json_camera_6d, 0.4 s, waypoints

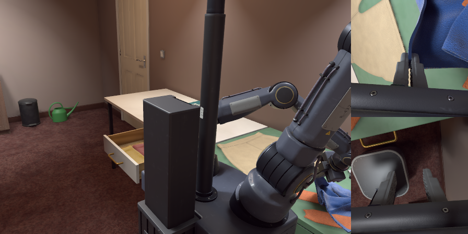R 552 259 778, 3 93 36, 47 30 -83, 40. L 591 238 1120, -9 50 86, 6 86 -50, 3. Base. Camera 1491, 2 -94 -33
{"right": {"position": [0.552, 0.259, 0.778], "rotation": [0.882, -0.192, 0.431, 0.471, 0.302, -0.829], "gripper": 0.040}, "left": {"position": [0.591, 0.238, 1.120], "rotation": [0.994, -0.010, 0.105, 0.061, 0.865, -0.499], "gripper": 0.003}, "base": [0.000, 0.000, 0.000]}

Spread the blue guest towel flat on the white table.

{"right": {"position": [0.553, 0.259, 0.777], "rotation": [0.882, -0.192, 0.431, 0.471, 0.302, -0.829], "gripper": 0.040}, "left": {"position": [0.593, 0.201, 1.111], "rotation": [0.995, -0.011, 0.099, 0.057, 0.880, -0.471], "gripper": 0.001}, "base": [0.000, 0.000, 0.000]}
